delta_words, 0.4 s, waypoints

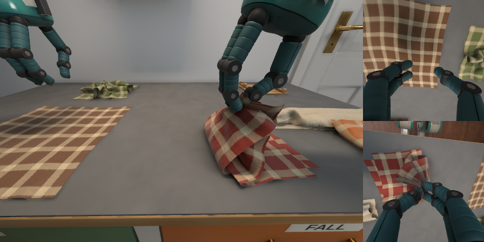R 85 67 182, -25 97 -2, -96 -25 -9, 0, tips 0 -7 146, 12 6 147, -12 4 148. L -279 52 296, -1 100 0, -1 -1 100, 40, tips 0 29 145, 12 -28 147, -12 -28 147. Base. Head 0 30. Camera 336, 0 50 87, 100 0 0

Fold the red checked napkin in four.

R right 35 down 21 away 3 tipnear 1 tipleft 11 open 1t500527483i500478489m500478487 L right 0t500500500i500500500m500500500 B500500500
